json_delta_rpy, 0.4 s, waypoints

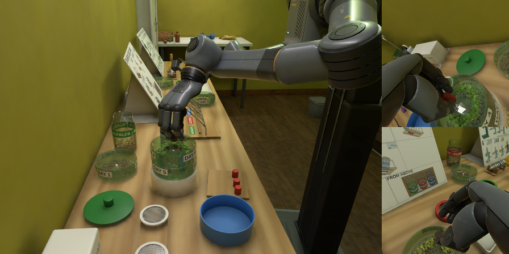R 457 -313 897, 39 36 -85, 69 -73 0, 23, tips 17 27 123, 25 67 125, 6 66 125, -14 67 121. L 483 358 957, -1 8 -100, -50 -86 -6, 11, tips 17 -32 123, 25 -60 125, 6 -59 123, -13 -54 121. Base. Camera 384 983 1273, 8 -90 -43, -100 -9 1

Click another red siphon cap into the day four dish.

{"right": {"position": {"x": 15.0, "y": -11.1, "z": -25.0}, "rotation": {"roll": 0.0, "pitch": 0.0, "yaw": -0.8}, "thumb": {"thumb_x": 0.0, "thumb_y": -0.1, "thumb_z": 0.6}, "index": {"index_x": -0.3, "index_y": -0.2, "index_z": 0.1}, "middle": {"middle_x": 0.0, "middle_y": 0.1, "middle_z": 0.1}, "ring": {"ring_x": -0.5, "ring_y": 0.5, "ring_z": 0.1}}, "left": {"position": {"x": 2.1, "y": -0.5, "z": -24.4}, "grip": 0.00, "thumb": {"thumb_x": 1.0, "thumb_y": -8.0, "thumb_z": -2.0}, "index": {"index_x": 0.0, "index_y": 5.0, "index_z": -2.0}, "middle": {"middle_x": 0.0, "middle_y": 1.5, "middle_z": -0.3}, "ring": {"ring_x": -0.1, "ring_y": 0.1, "ring_z": 0.0}}, "base": {"forward": 0.0, "left": 0.0, "turn_left": 0.1}}
